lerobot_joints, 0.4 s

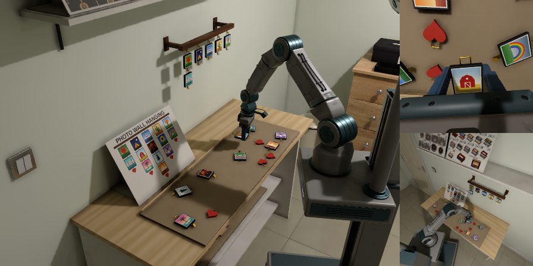R joints 49 45 2 105 -1 27 148, 405 -379 79, 4 -2 -100, 27 96 -1, 57. Torso joints 598. Base. Camera 388 1290 1061, 13 -85 -50, -99 -14 -1
{"j1.pos": 49.4, "j2.pos": 45.5, "j3.pos": 1.7, "j4.pos": 104.9, "j5.pos": -0.9, "j6.pos": 27.4, "j7.pos": 148.0, "grip.pos": 52, "t1.pos": 598.4, "forward.pos": 0.0, "left.pos": 0.0, "turn_left.pos": 0.0}

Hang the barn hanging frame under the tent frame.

{"j1.pos": 63.6, "j2.pos": 36.0, "j3.pos": 18.9, "j4.pos": 112.0, "j5.pos": -12.0, "j6.pos": 16.7, "j7.pos": 121.3, "grip.pos": 43, "t1.pos": 597.9, "forward.pos": -0.1, "left.pos": 0.0, "turn_left.pos": 0.0}
